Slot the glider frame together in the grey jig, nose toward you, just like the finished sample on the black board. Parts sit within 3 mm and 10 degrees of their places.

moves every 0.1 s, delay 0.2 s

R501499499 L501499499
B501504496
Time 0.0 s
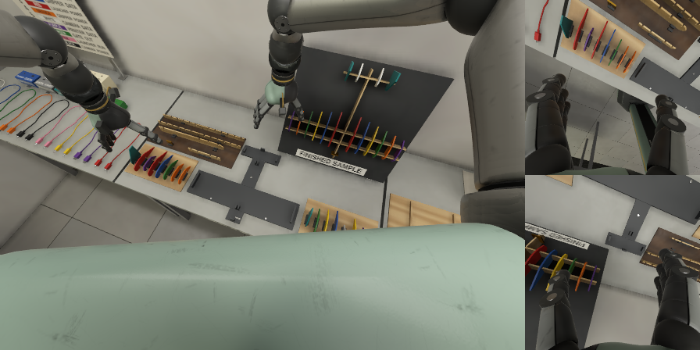C563 R513625366501600500400501494126t500425645i523574647m500574647r477574647e570527327 L398628346500600500600500506126t500576645i523426647m500426647r477426647e378512286

B502513486
B505525472
B508537460
B510546450
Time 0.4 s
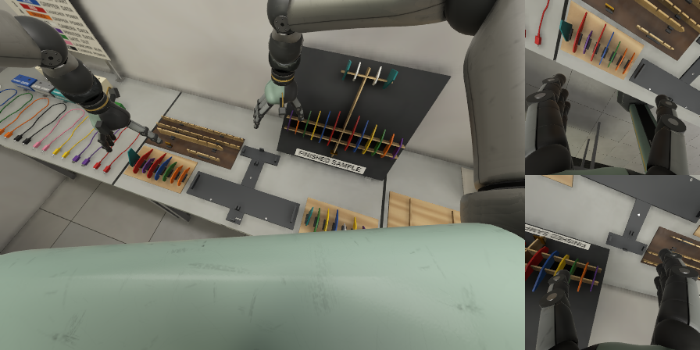C563 R512624366500600500400500494126t500425645i523574647m500574647r477574647e568527328 L397627346500600500600500506126t500576645i523426647m500426647r477426647e376512287

B512552443
B513555439
B513557437
B512553441
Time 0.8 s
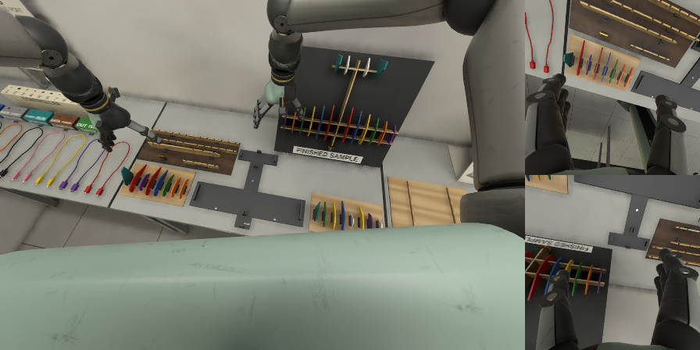C563 R513624366501600500400501494126t500425645i523574647m500574647r477574647e570527328 L398628346500600500600500506126t500576645i523426647m500426647r477426647e378512287

B511548447
B509538457
B506529468
B503517481
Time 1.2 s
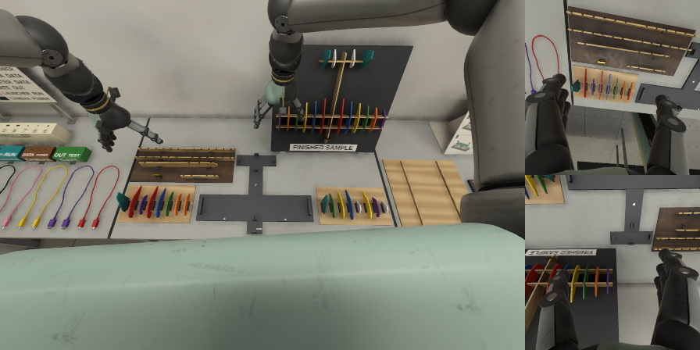C563 R513625366501600500400501494126t500425645i523574647m500574647r477574647e572527327 L398628346501600500600499506126t500576645i523426647m500426647r477426647e379512287

hold
hold
hold
hold
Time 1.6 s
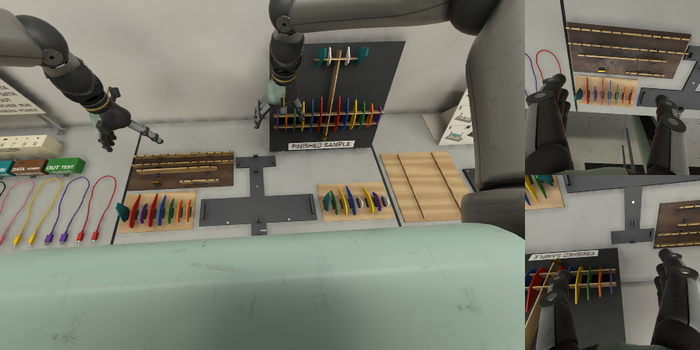C563 R513624366500600500400500494126t500425645i523574647m500574647r477574647e571526327 L398628346500600500600500506126t500576645i523426647m500426647r477426647e379512286

hold
hold
hold
hold
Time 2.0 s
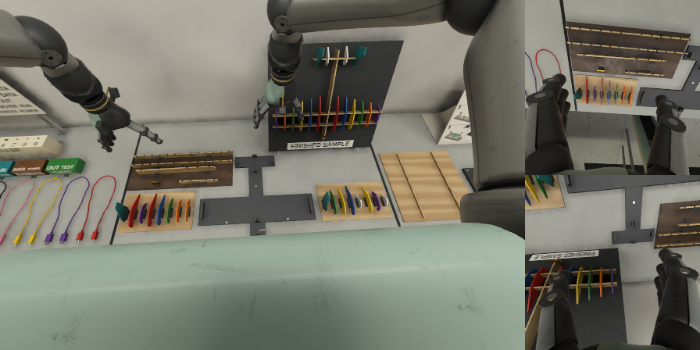C563 R512625366501600500400501494126t500425645i523574647m500574647r477574647e570527327 L398628346500600500600500506126t500576645i523426647m500426647r477426647e378512286

R503499498
hold
R501501499 L501500499
R500505499e497507501 L500506499e502507503
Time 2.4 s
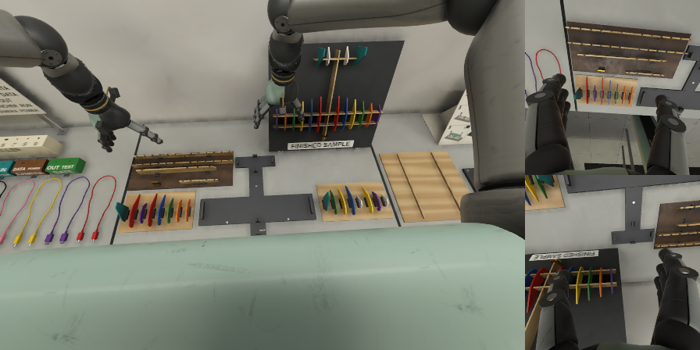C563 R513624366501600500400501494126t500425645i523574647m500574647r477574647e570527327 L398628346500600500600500506126t500576645i523426647m500426647r477426647e378512286

R500513499e497515501 L500513499e502515503
R501520499e497521501 L501519499e502521503
R501524499e498525501 L501524499e502524504
R501525499e498525501 L501525499e502525504
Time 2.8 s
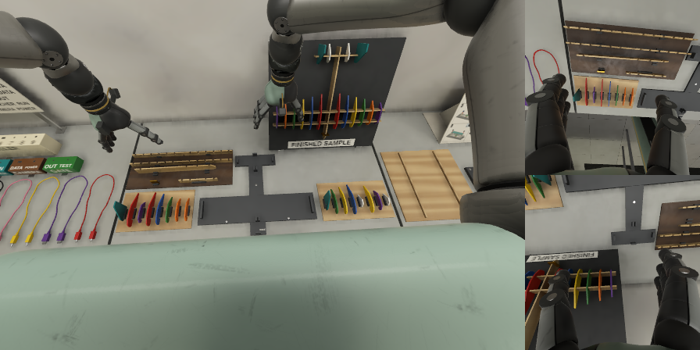C563 R512625366501600500400501494126t500425645i523574647m500574647r477574647e570527327 L398629346500600500600500506126t500576645i523426647m500426647r477426647e378513287

R502523499e498524501 L501522499e502524503
R501521499e498524501 L502521499e501523503
R501518498e498521501 L501518498e501521503
R501517498e498519500 L501516498e502519502
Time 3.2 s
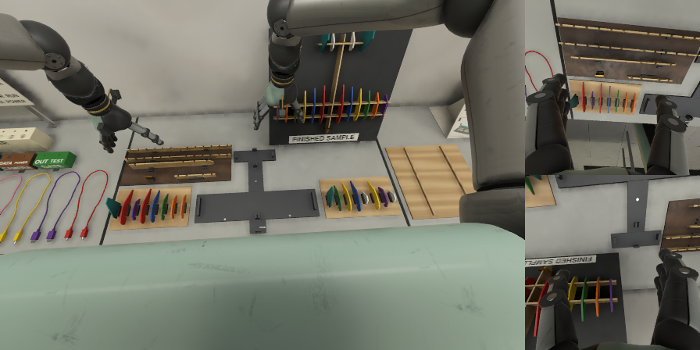C563 R512626366501600500400501494126t500425645i523574647m500574647r477574647e570528328 L398630346500600500600500506126t500576645i523426647m500426647r477426647e378513287

R501517499e498520500 L501516499e502520502
R502515499e498519500 L501514499e502519501
R501507499e498512500 L501507499e502512501
R501501499
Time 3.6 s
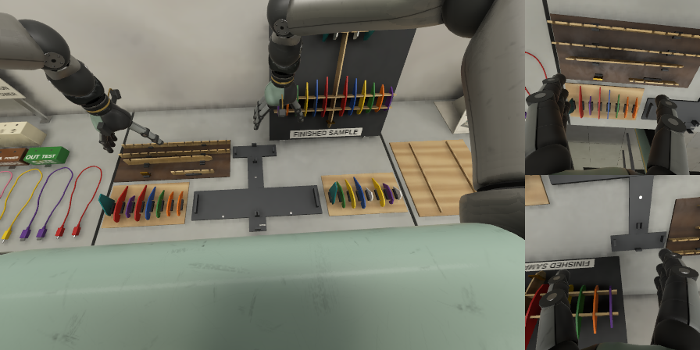C563 R512625366501600500400501494126t500425645i523574647m500574647r477574647e570527327 L398629346500600500600500506126t500576645i523426647m500426647r477426647e378513287

hold
hold
L501500499
hold
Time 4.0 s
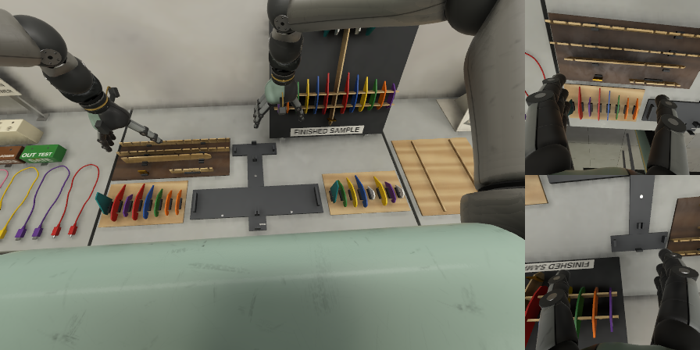C563 R512624366501600500400501494126t500425645i523574647m500574647r477574647e570527327 L398628346500600500600500506126t500576645i523426647m500426647r477426647e378512287

Ri500503499r500503499
Ri500511495r500511495
Ri500517491r500517491
Ri500521487r500521487
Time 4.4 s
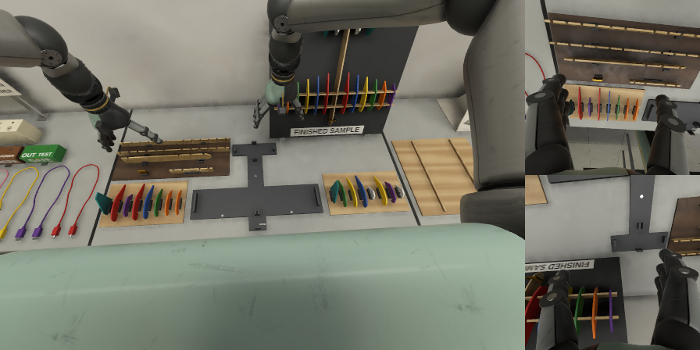C563 R512625366501600500400501494126t500425645i523577645m500574647r477577645e570527327 L398628346500600500600500506126t500576645i523426647m500426647r477426647e378512286

Ri500517489r500517489
Ri500511492r500511492
Ri500507494r500507494
hold
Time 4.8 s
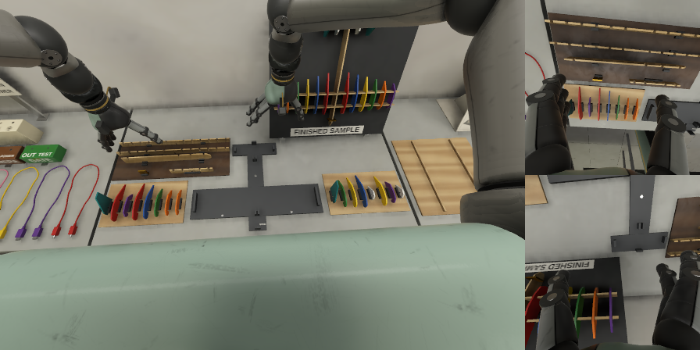C563 R512624366501600500400501494126t500424645i523599633m500574647r477599633e570527327 L398628346500600500600500506126t500576645i523426647m500426647r477426647e378512287

hold
Rt500504500m500496500 L501500499t500496500i500504500m500504500r500504500
R501501499t500507500m500493500 Lt500493500i500507500m500507500r500507500
Rt500510500m500490500 L501500499t500490500i500510500m500510500r500510500
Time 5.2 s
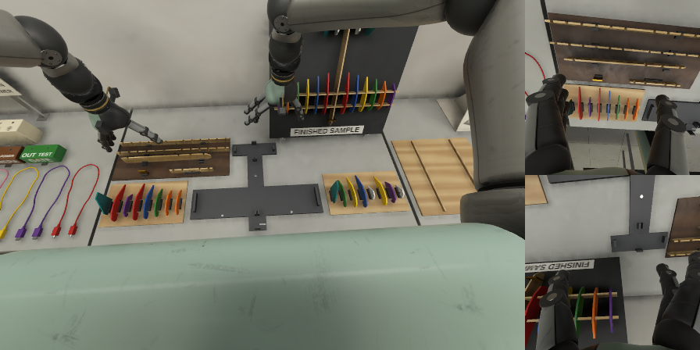C563 R512624366501600500400501494126t500425645i523602629m500573647r477602629e570527327 L398628346500600500600500506126t500575645i523427647m500427647r477427647e378512287

Rt500511500m500490500 Lt500489500i500510500m500510500r500510500
Rt500509500m500490500 Lt500491500i500511500m500511500r500511500
Rt500508499m500490499 Lt500493500i500511500m500511500r500511500
Rt500506499m500489499 Lt500494500i500511500m500511500r500511500
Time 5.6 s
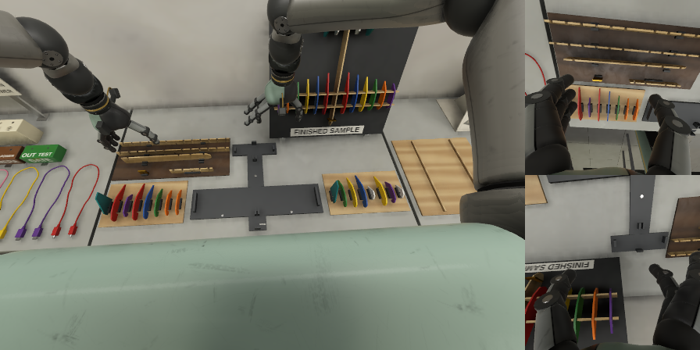C563 R512625366501600500400501494105t500437646i523602629m500560647r477602629e570527327 L398628346500600500600500506105t500563645i523440647m500440647r477440647e378512287

Rt500506500m500489500 Lt500494500i500511500m500511500r500511500
R501499498t500507500m500489500 Lt500493500i500511500m500511500r500511500
R502499498t500508500m500489500 L502498498t500492499i500511500m500511500r500511500
R502499498t500509500m500489500 Lt500491499i500511500m500511500r500511500
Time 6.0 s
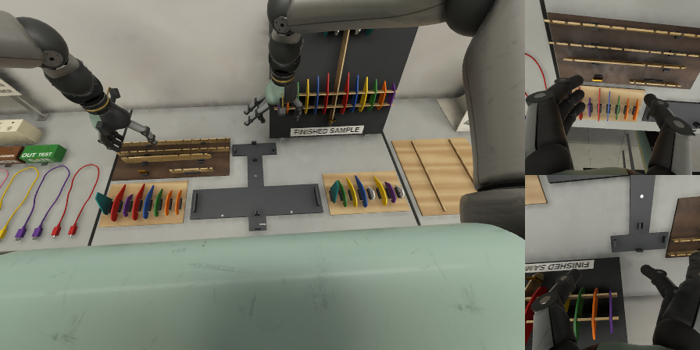C563 R512625366501600500400501494085t500444645i523602629m500547647r477602629e570527327 L398628346500600500600500506085t500556646i523453647m500453647r477453647e378512287

Rt500509500m500488500 Lt500490500i500512500m500512500r500512500
Rt500509500m500488500 Lt500490500i500512500m500512500r500512500
R501499499t500509500m500488500 Lt500490500i500512500m500512500r500512500
Rt500509500m500488500 Lt500490500i500512500m500512500r500512500
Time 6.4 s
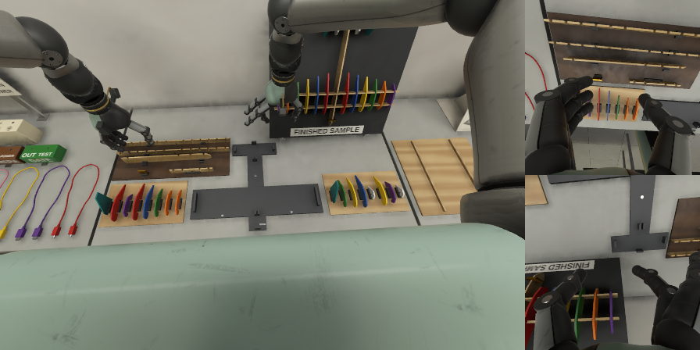C563 R513625366501600500400501494062t500453645i523602629m500533647r477602629e570527327 L398628346500600500600500506062t500546645i523467647m500467647r477467647e378512287

Rt500509500m500488500 Lt500490500i500512500m500512500r500512500
Rt500510500m500488500 Lt500489500i500512500m500512500r500512500
Rt500511500m500495500 L500498499t500488500i500506500m500506500r500506500
Rt500512500m500495500 L498498498500499500500t500488500i500505500m500505500r500505500
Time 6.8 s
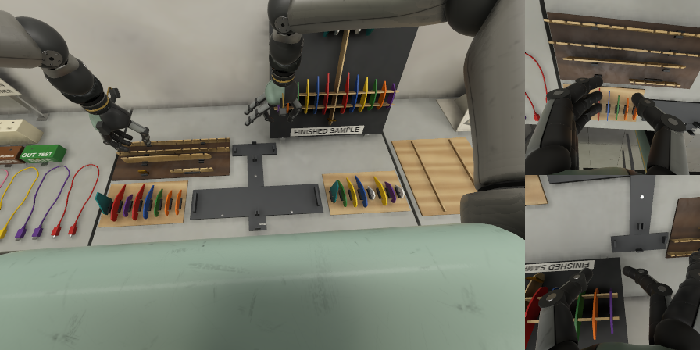C563 R513625366501600500400501494038t500463645i523602629m500519647r477602629e570527327 L398628346500600500600500506037t500535645i523481647m500481647r477481647e378512287

Rt500512500m500497500 L495497497500497500500t500487500
Rt500512499 L492496496500495500500t500487500
Rt500507499 L489495495500494500500t500495499i500503499m500503499r500503499e498498496
Rt500508497i500498502m500488495r500498502 L485495494501493500500i500501500m500501500r500501500e498496494
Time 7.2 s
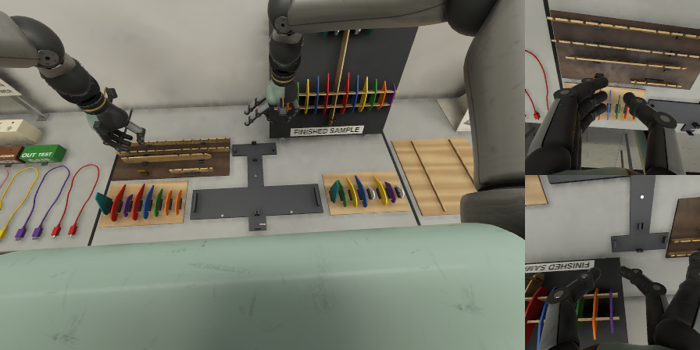C563 R513625366501600500400501494021t500476645i523602629m500515647r477602629e570527327 L395627345501600500600499510018t500522645i523485647m500485647r477485647e377512285

Rt500502500i500501500m500499500r500501500 L482493493501491500500t500497500e495497491
Rt500504501m500502501 L480493491500489499500t500494498i500502499m500502499r500502499e494498489
Rt500502501 L478493489500487499500t500500501i500500499m500500499r500500499e493497487
Rt500502499i500499501m500498499r500499501 L476493487500485499500t500498500i500499500m500499500r500499500e492498485
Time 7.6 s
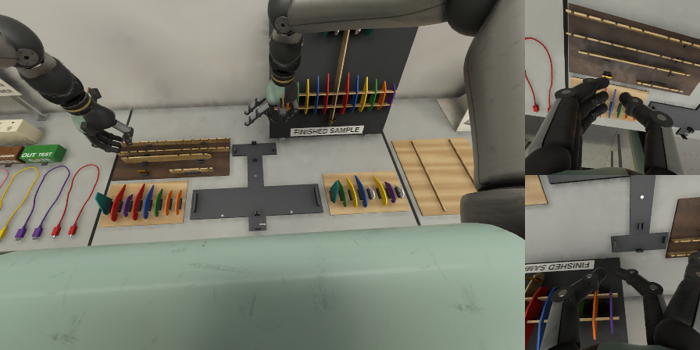C563 R513625366501600500400501494012t500481644i523603629m500511646r477603629e570527327 L388625343501600501597498523013t500517645i523486647m500486647r477486647e374510280

Rt500501500i500499500m500501500r500499500 L475493486500484498500e491498483
Rt500501500 L475494484500484498500e491499482
L474495481500482497500e490500480
L475497479500481496500e490501478
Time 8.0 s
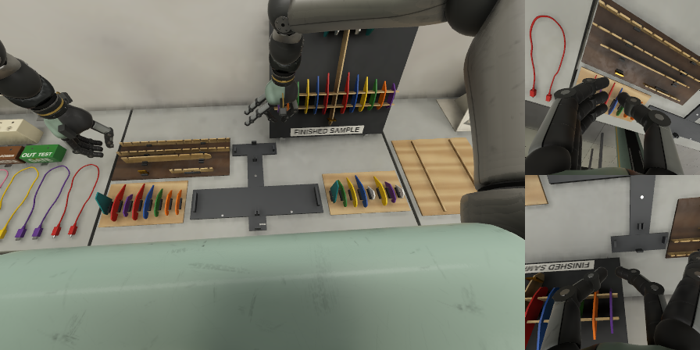C563 R513625366501600500400501494011t500483645i523602630m500513646r477602630e570527327 L376623337504600502589495546012t500516645i523486647m500486647r477486647e369510271

Ri500500501r500500501 L477498477500480495500e489504477
Rr500501500 L480501476499479494500e489507477
Ri500500501 L484504475499478493500e489509477
L487506474498478492500e489511476
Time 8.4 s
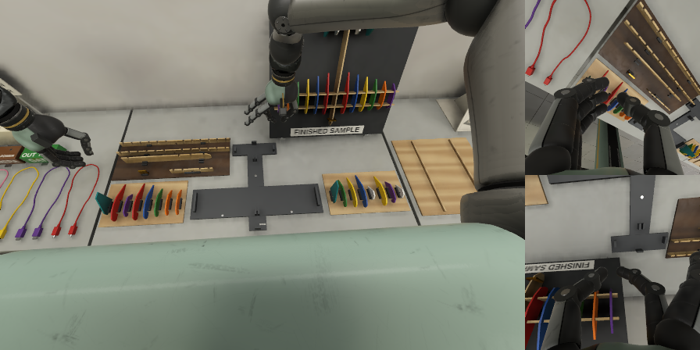C563 R513625366501600500400501494012t500484645i523603629m500514646r477603629e570527328 L366623328512599504570489570012t500516645i523486647m500486647r477486647e364511259

L491509474498478490500e489514477
Ri500501499 L496512475498478489500e490517477
L501514477497479488500
L505516479497481488500
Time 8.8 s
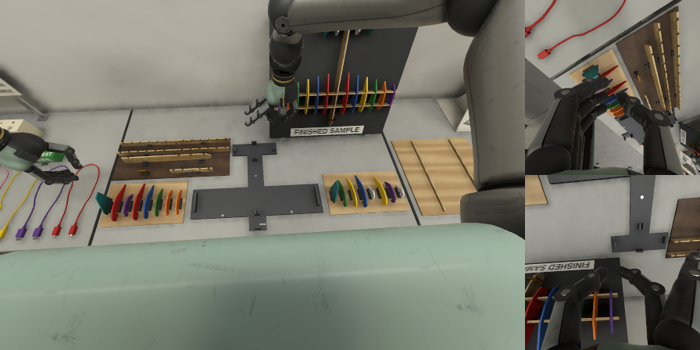C563 R513625366501600500400501494012t500484645i523601630m500514646r477602630e571527328 L362627317525597507540483590012t500516645i523486647m500486647r477486647e359517247

L508517482496483488500
L512517485496485488500e492526486
L513515489497488490500e493528486
L514513493499491492500e495525488
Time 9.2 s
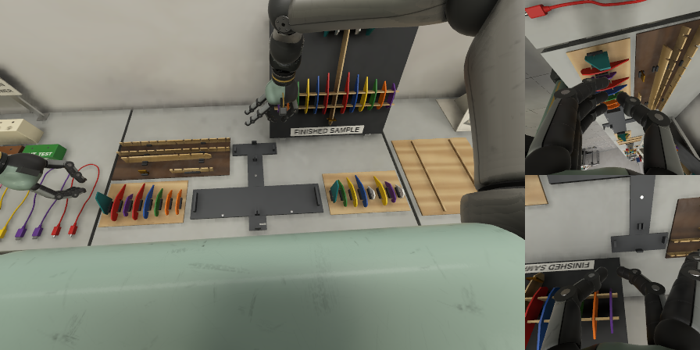C563 R513625366501600500400501494012t500484645i523601630m500514646r477602630e571527328 L365635310540591511512483598012t500516645i523486647m500486647r477486647e356527239

L513512496499494494500e496525493
L512509499500497495500e497525496
L511508502501500496500e498524500
L510506505e498521502
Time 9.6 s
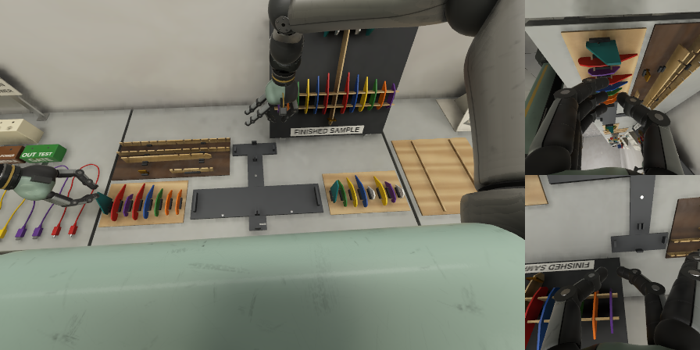C563 R513625366501600500400501494012t500484645i523601630m500514646r477602630e571527328 L370640308548586514500484599012t500516645i523486647m500486647r477486647e354537235

L511506506501503499500e498521504
L512504507502504499500e498520506
L514503508502504499500e499518507
L514501512502505500500
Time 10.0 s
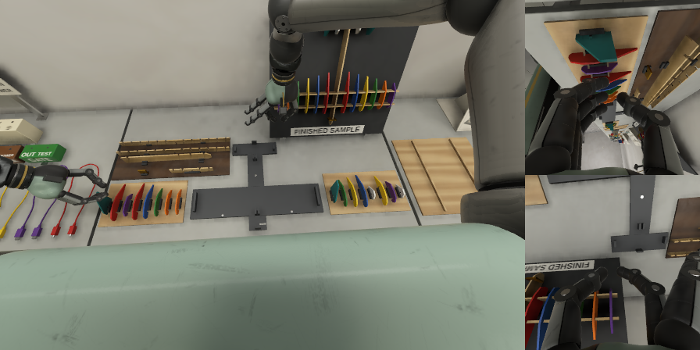C563 R513624366501600500400501494012t500484645i523601630m500514646r477602630e571527327 L375643311551585513503483598012t500516645i523486647m500486647r477486647e353544235

L515503510501506500500
L514500512501506500500
L515499513501506501500e501515517
L517499514501506501500e502511519
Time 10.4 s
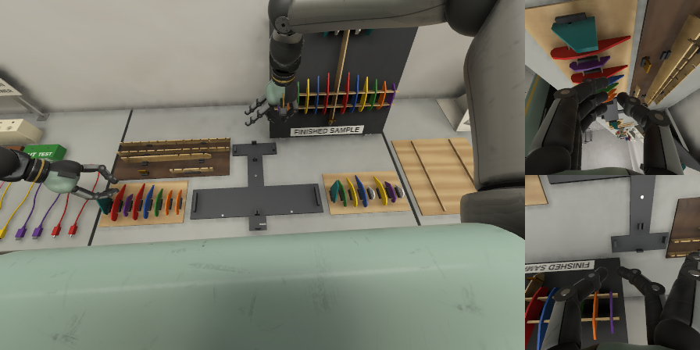C563 R513625366501600500400501494012t500484645i523601630m500514646r477602630e571527328 L381644317553584511511480597012t500516645i523486647m500486647r477486647e353551240

L518498516500506501500e502505524
L520498516498506501500e504505528
L523497519497505502500e505503533
L524497519497504503500e506501533
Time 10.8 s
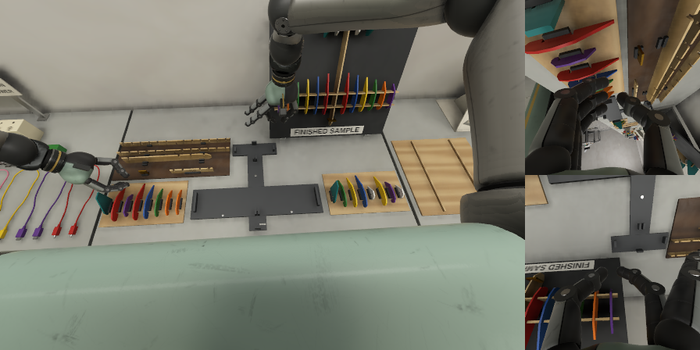C563 R513625366501600500400501494012t500484645i523601630m500514646r477602630e571527328 L388644323553585506520481596012t500516645i523486647m500486647r477486647e354554249

L524498517496503503500e507500534
L524497517494502503500e510497538
L524497517493501504500e513494539
L524497517493500506500e515492539
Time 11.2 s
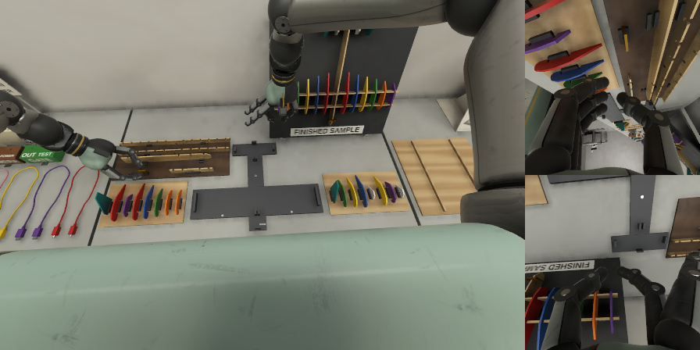C563 R513625366501600500400501494012t500484645i523601630m500514646r477602630e570527327 L398644331549587497525489596012t500516645i523486647m500486647r477486647e358554263

L521497517493498508500e517488538
L519496516492497509500e520485540
L516495515493496510500e521483537
L512494513494495510500e520483532
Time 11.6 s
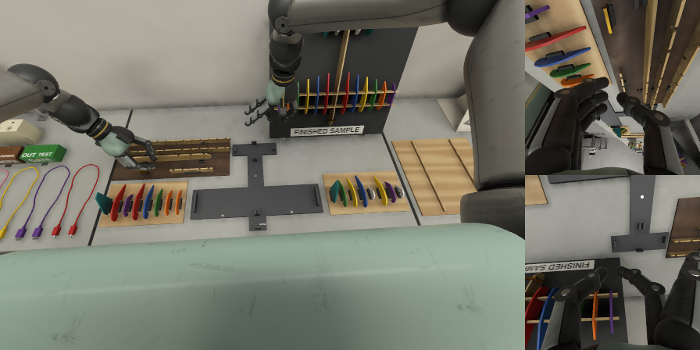C563 R513625366501600500400501494012t500484645i523601630m500514646r477602630e570527327 L407643339540591488524503597012t500516645i523486647m500486647r477486647e364549279

L509493512495495511500e522481530
L506493511496495511500e522481527
L504492511497494511500e521482523
L502492511498494510500e521484521
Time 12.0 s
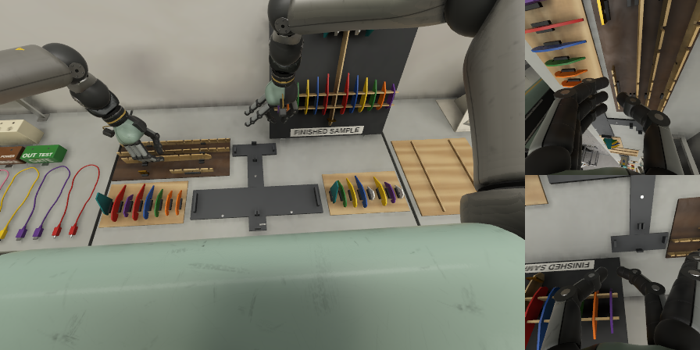C563 R513625366501600500400501494012t500484645i523601630m500514646r477602630e570527327 L410641344526595483515514598012t500516645i523486647m500486647r477486647e373541291

L500491510498495510500e519485518
L499491509499495509500e519485516
L498491508500495509500e517486513
L497491507500496508500e515488511
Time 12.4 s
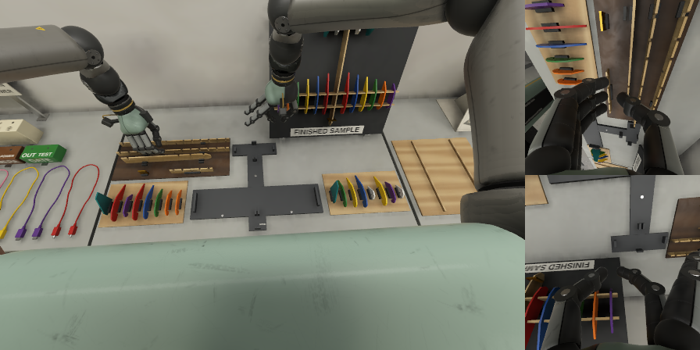C563 R513625366501600500400501494012t500484645i523601630m500514646r477602630e570527327 L410637349514597482504518598012t500516645i523486647m500486647r477486647e380533298

L497491506500496507500e514490510
L498492505501497506500e512492508
L498494503501498504500e510495507
L499495502500498503500e508495505
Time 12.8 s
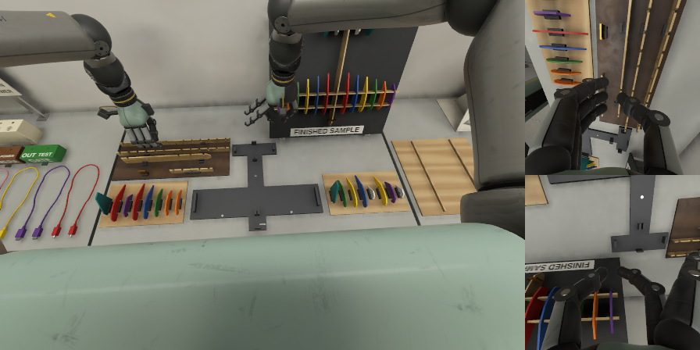C563 R513625366501600500400501494012t500484645i523601630m500514646r477602630e570527327 L408634352504598483496518598012t500516645i523486647m500486647r477486647e385528301

L499497501
hold
hold
R513503491501500501500 L501511499e500514504
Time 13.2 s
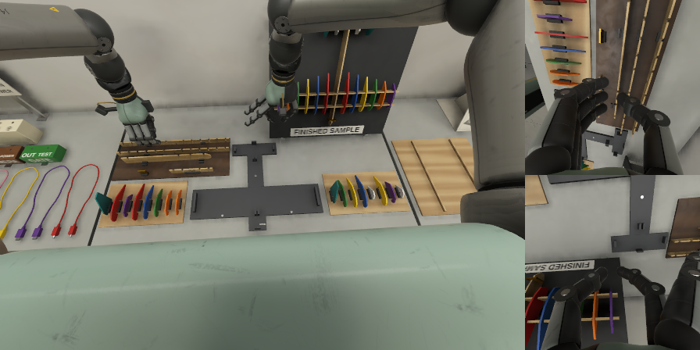C563 R513625366501600500400501494012t500484645i523601630m500514646r477602630e570527327 L407633353502598482494518598012t500516645i523486647m500486647r477486647e387527302

R526507483503500501500 L501525498501500501500e499526506
R537511478504500502500 L502536497e499532506
R542512475505500503500 L502539498e502531507
R545514472505499503500 L501534498
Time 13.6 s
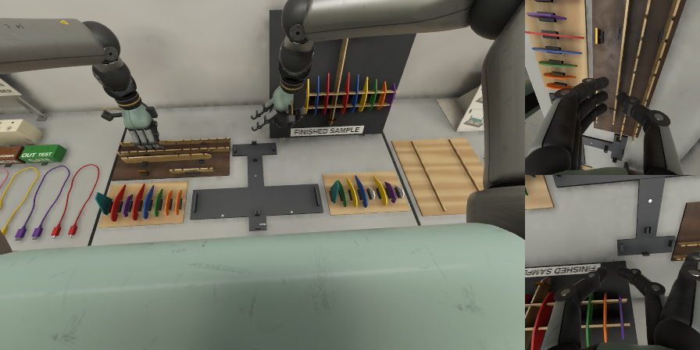C563 R522628360499600503400499494012t500484645i523601630m500514646r477602630e583528325 L407643353501599483494517598012t500516645i523486647m500486647r477486647e386535303

R544514472505499502500 L502523499
R544514472504500502500 L501512498
R544514472504500502500e547509469 Le500508502
R544515472505500503500e548511463 L500499499
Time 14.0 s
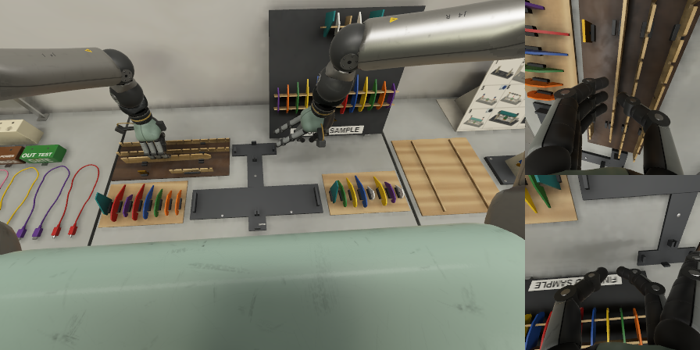C563 R541634349495599511400496493012t500484645i523601630m500514646r477602630e606532314 L407654353501599483494517598012t500516645i523486647m500486647r477486647e387543305

R544514472505500503500e545515459
R543514472505499502500e546523452
R543515473505499502500e544527444
R544515473505500502500
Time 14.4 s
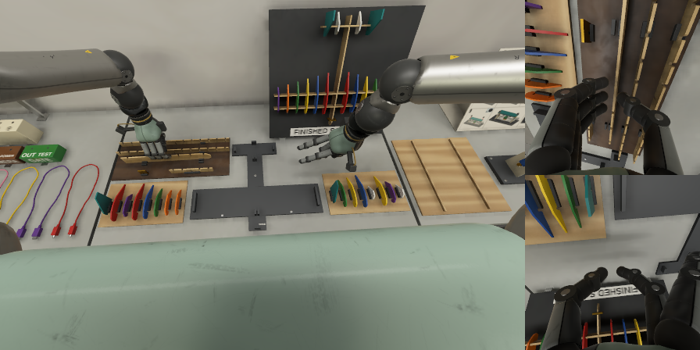C563 R560641337491598518401492492012t500484645i523601630m500514646r477602630e627539295 L407654353501599483494517598012t500516645i523486647m500486647r477486647e386544305

R543515473505500502500
R543515472505500502500
R543516472505500502500
R543516473505499502500
